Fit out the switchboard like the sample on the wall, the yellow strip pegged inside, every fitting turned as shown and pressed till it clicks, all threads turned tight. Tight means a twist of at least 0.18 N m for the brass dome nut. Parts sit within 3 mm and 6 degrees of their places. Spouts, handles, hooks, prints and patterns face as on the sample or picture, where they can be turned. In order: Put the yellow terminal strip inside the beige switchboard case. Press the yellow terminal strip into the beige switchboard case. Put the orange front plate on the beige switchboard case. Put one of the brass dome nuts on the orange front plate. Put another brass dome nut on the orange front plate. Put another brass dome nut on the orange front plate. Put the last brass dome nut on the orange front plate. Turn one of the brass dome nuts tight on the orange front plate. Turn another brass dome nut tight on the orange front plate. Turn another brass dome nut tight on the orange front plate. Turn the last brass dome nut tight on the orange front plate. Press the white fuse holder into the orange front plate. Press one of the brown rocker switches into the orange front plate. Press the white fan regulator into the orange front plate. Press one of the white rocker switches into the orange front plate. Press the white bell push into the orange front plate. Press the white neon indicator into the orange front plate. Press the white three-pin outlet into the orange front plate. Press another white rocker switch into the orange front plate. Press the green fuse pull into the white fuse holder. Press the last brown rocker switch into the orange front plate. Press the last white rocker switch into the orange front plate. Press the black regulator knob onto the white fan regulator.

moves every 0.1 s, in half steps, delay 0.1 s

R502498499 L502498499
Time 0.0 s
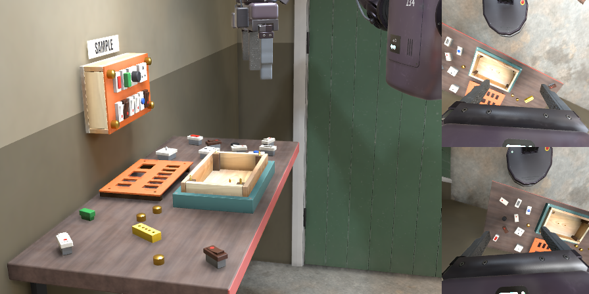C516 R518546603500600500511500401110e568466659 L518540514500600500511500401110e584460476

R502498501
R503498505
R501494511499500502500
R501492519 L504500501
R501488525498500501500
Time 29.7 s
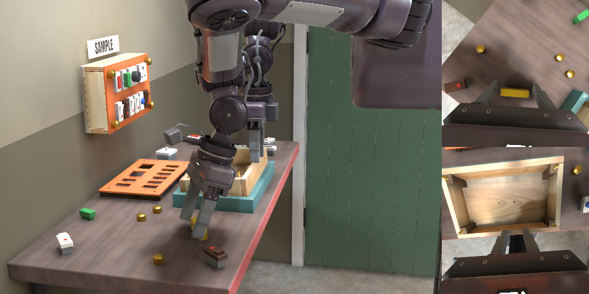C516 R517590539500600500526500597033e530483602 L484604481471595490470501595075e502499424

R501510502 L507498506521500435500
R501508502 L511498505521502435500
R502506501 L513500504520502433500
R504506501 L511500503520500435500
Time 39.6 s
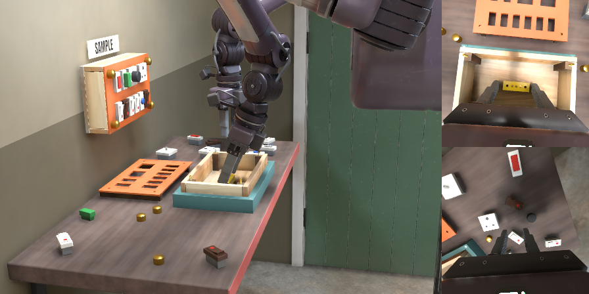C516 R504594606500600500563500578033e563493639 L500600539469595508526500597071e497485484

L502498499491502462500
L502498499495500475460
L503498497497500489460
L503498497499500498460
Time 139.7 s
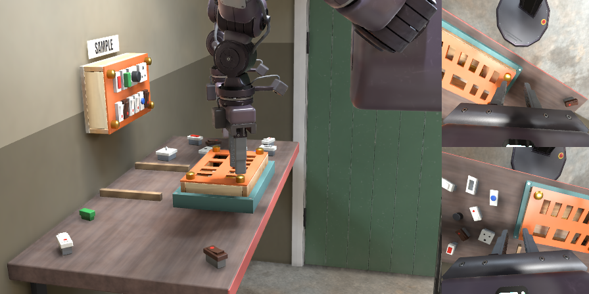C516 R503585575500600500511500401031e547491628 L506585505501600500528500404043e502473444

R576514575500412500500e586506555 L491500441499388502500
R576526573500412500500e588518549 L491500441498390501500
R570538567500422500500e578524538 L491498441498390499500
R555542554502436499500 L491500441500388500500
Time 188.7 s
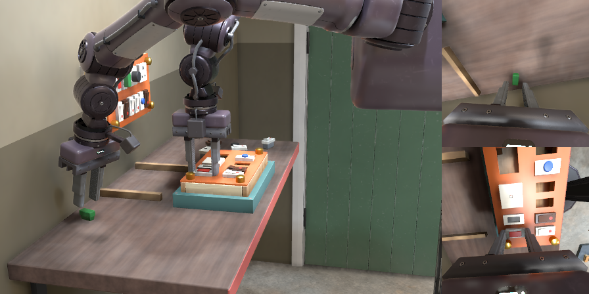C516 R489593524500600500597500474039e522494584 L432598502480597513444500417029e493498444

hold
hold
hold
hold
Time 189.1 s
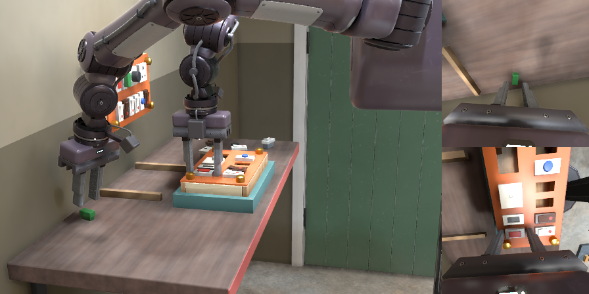C516 R489593524501600500597500474049e522494584 L432597502480597513444500417029e493498443

hold
R501486502
R503476505
R504466516e507478511
R503464532500504500505e511474524
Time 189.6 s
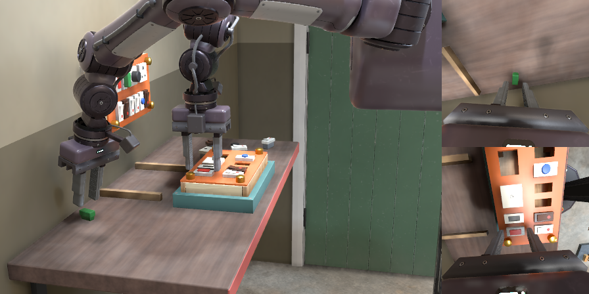C516 R489590525500600500597500474049e522492584 L432598502480597513444500417029e493498443

R504476557500506500500
R504490578500508500500
R502498597500510500500
R503500607500512500500
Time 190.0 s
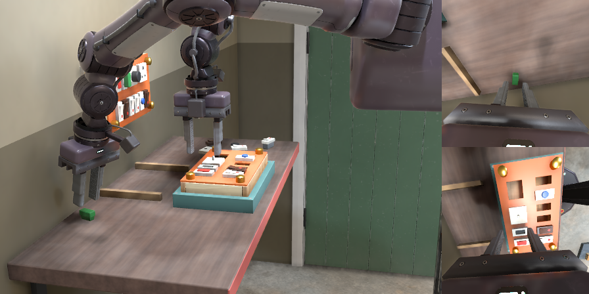C516 R489585538500600500595500469054e526488594 L432597502480597513444500417029e493498443

R507500611500512500500e538492576
R507498611500512500500
R505498610500512500500
R505502610502512501500
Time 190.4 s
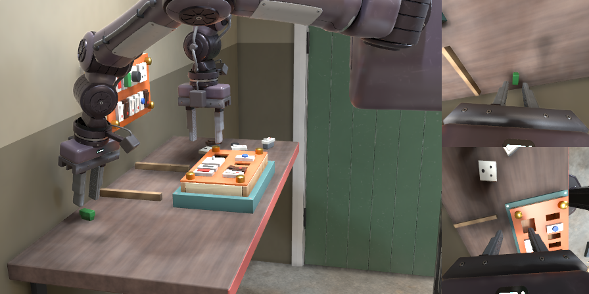C516 R489585563500600500592500460054e534487612 L432597502480597513444500417029e493498443

R503514609502512501500
R503524607500512500500e537512544
R505536595500510500500e528514533
R504542576500508500500
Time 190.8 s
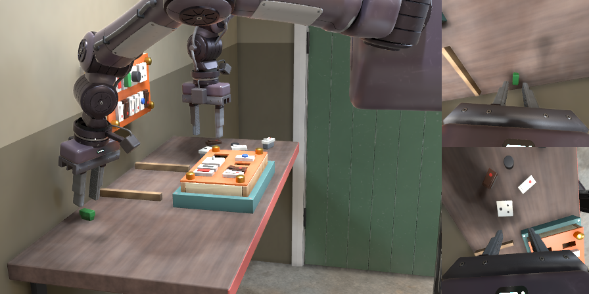C516 R490589587500600500588500452054e545488625 L432598502480597513444500417029e494498443

R503536553502506501500
R502522530
R500508513
R503500503500502500500
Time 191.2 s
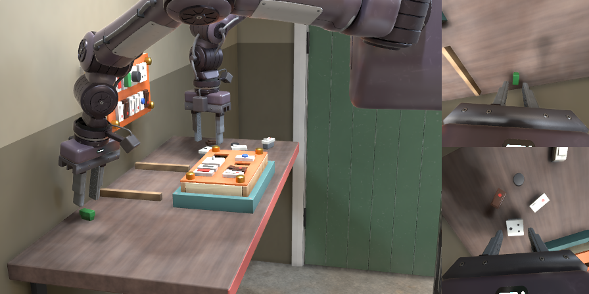C516 R490596597500600500586500449054e548492629 L432598502480597513444500417029e493498443

hold
hold
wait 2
R501500498
hold
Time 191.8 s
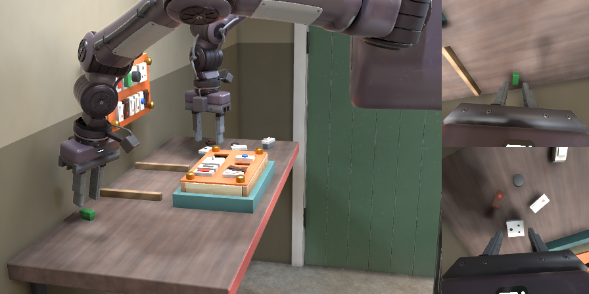C516 R490596597500600500586500448054e548492629 L432597502480597513444500417029e493498443

hold
R502498499
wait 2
R502504499
R504510499500498500500
R504518501
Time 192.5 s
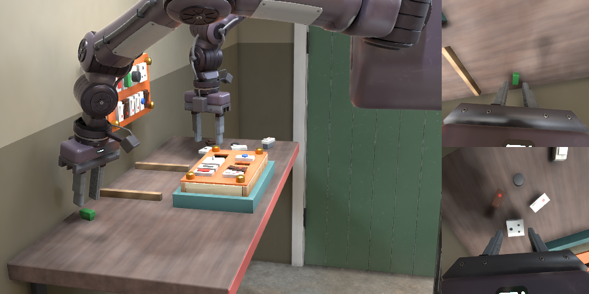C516 R490597597500600500586500448054e548493629 L432597502480597513444500417029e493498443

R502524501
R502522499
R502514499
hold
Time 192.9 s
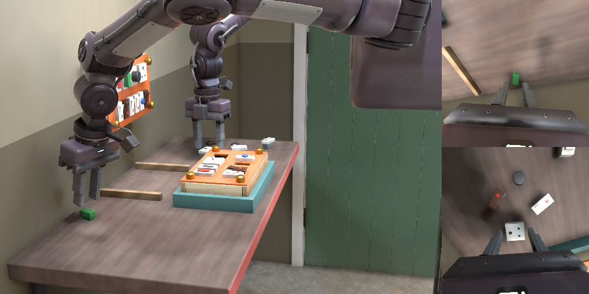C516 R490601597500600500586500449054e547495629 L432598502480597513444500417029e493498443

hold
R502498501500500500460
R502498501500500500460
R502498499500500500460
hold
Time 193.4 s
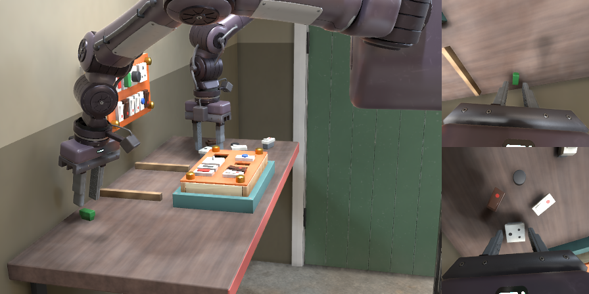C516 R490602597500600500586500449054e546495629 L432597502480597513444500417029e493498443

R502498499500500500460
R502500501500500500490
R502500501500500500490
R502498501502500501490
hold
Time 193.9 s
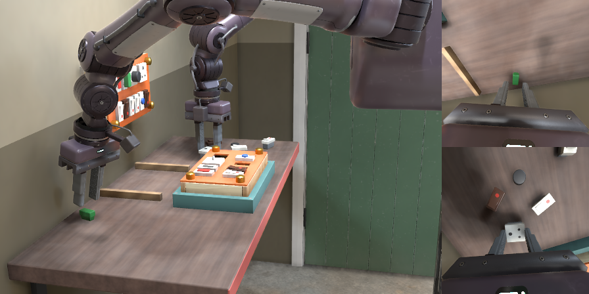C516 R490602597500600500586500449039e546496629 L432597502480597513444500417029e493498443

hold
hold
hold
R507490492500498500500
R511476483500496500500
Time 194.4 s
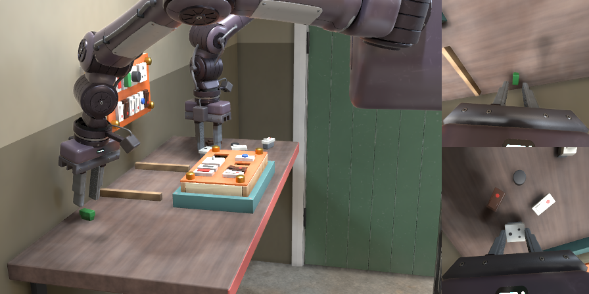C516 R490602597500600501586500449039e546495629 L432598502480597513444500417029e493498443

R517456470500492500500
R525438453500488500500e504466493
R526432433500486500500e495460482
R525436416500482500500e483466472
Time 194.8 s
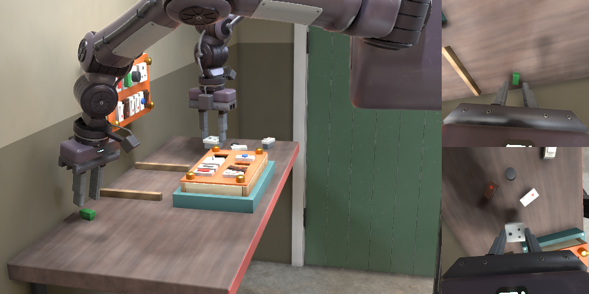C516 R494591589500600501590501455039e548490629 L432598502480597513444500417029e494498443

R519454403501480498500e468474459
R514474398501482498500e455486447
R508490404500484500500e455496447
R503500420498488499500e460504452
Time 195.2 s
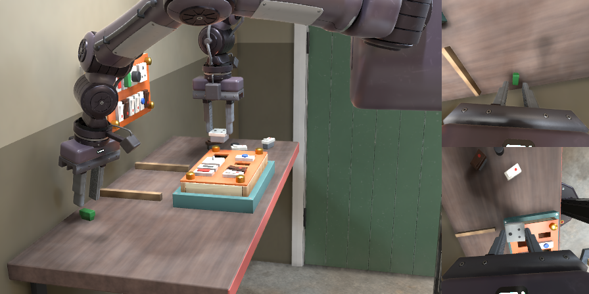C516 R497583567500600502595500469039e542484620 L432598502480597513444500417029e493498443

R502506444498492499500e470506462
R502510465500494500500
R503508484
hold
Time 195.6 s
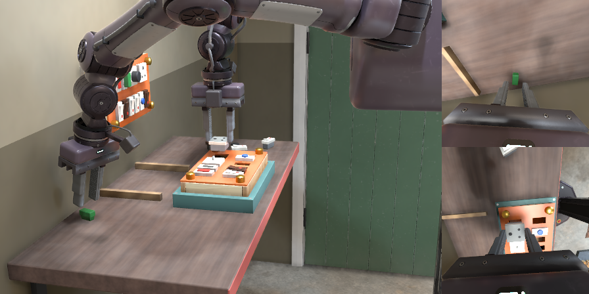C516 R497585556501600501597500474039e535485612 L432598502480597513444500417029e493498443

hold
hold
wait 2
R503498503
R503498505
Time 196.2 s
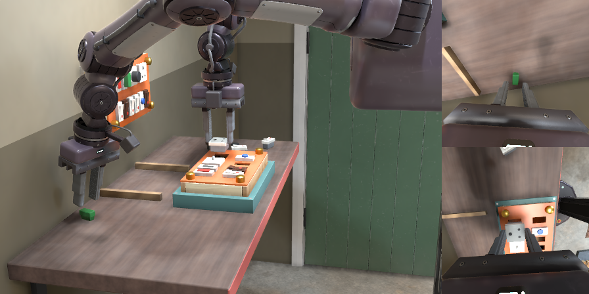C516 R497585556501600501597500474039e535485611 L432598502480597513444500417029e494498443

hold
hold
hold
R502504499
R502508499
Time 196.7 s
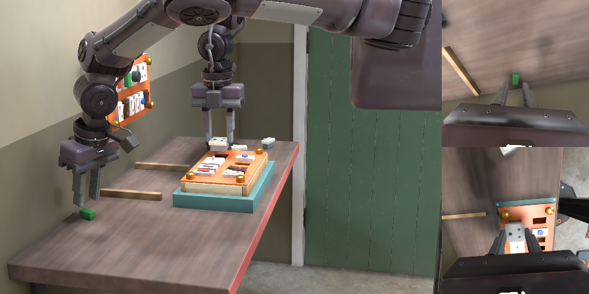C516 R497585556501600501597500474039e535485612 L432598502480597513444500417029e494498443

R504512501499500502500
R504514501
R502512501
R502510501
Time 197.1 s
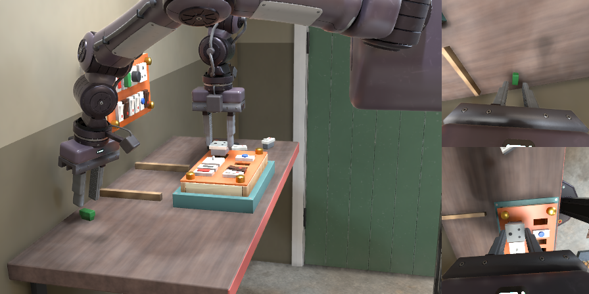C516 R497587556500600501597500474039e534487612 L432598502480597513444500417029e494498443

R502508501
R502506501
hold
hold
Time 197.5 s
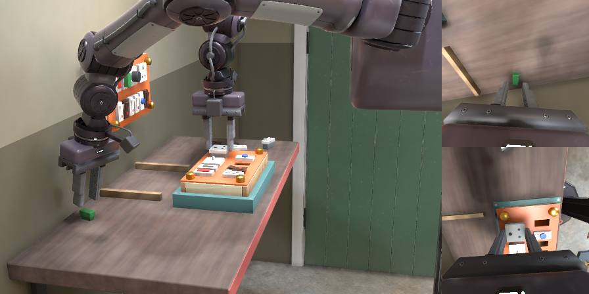C516 R497589556500600501597500474039e534488611 L432598502480597513444500417029e494498443

hold
R502502501
R502508501
R504514501
R504518501
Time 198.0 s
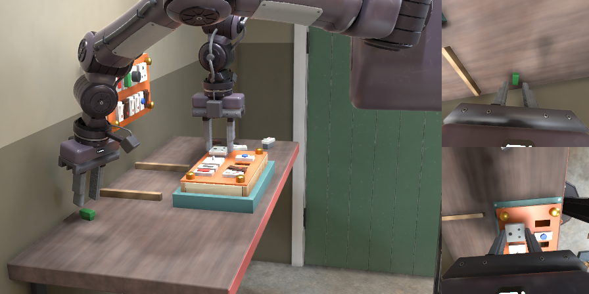C516 R497591556500600501597500474039e534488611 L432598502480597513444500417029e494498443

R504520501
R502522501
R504526501
R504530501500500500500
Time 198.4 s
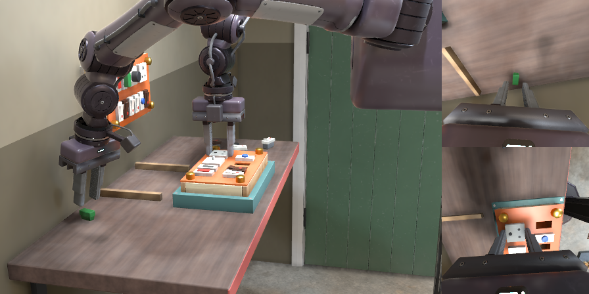C516 R497592556500600501597500474039e533490611 L432597502480597513444500417029e493498443

hold
hold
hold
R504516501
R504504501500500500510
